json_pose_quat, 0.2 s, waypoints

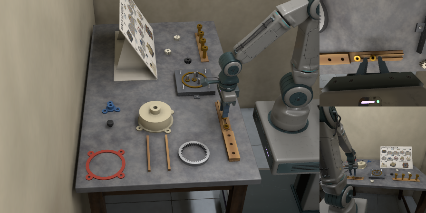R 343 41 48, 0 0 -100, 5 -100 0, 30. Base. Camera 657 1277 1161, -4 -75 -66, -100 5 0
{"arm": {"position": [0.343, 0.041, 0.048], "rotation": [0.000, 1.000, 0.027, 0.001], "gripper": 0.030}, "base": [0.000, 0.000, 0.000]}

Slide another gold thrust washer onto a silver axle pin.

{"arm": {"position": [0.343, 0.042, 0.033], "rotation": [0.000, 1.000, 0.027, 0.000]}}
